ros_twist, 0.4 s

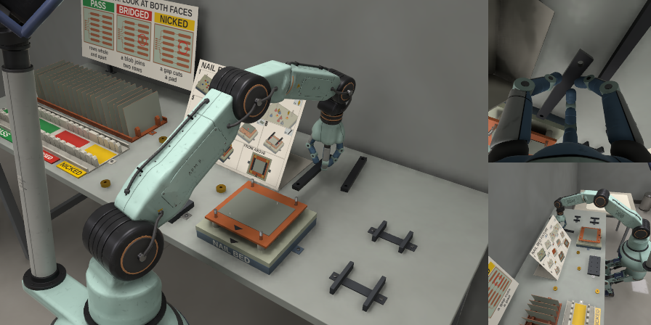R 612 -86 68, 0 9 -100, -4 -100 -9, 20, tips 0 -22 147, 11 11 145, -13 11 144. Base. Camera -422 -606 853, 65 51 -56, 60 -80 -4

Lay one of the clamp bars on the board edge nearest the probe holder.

twist: {linear: {x: -0.184, y: 0.001, z: 0.096}, angular: {x: 0.01, y: 0.03, z: 0.03}}
gripper: {position: 0.005}
thumb: {thumb_x: 0.000, thumb_y: 0.000, thumb_z: 0.000}
index: {index_x: 0.000, index_y: 0.000, index_z: 0.000}
middle: {middle_x: 0.000, middle_y: 0.000, middle_z: 0.000}
cmd_vel: {linear: {x: 0.000, y: 0.000}, angular: {z: 0.000}}
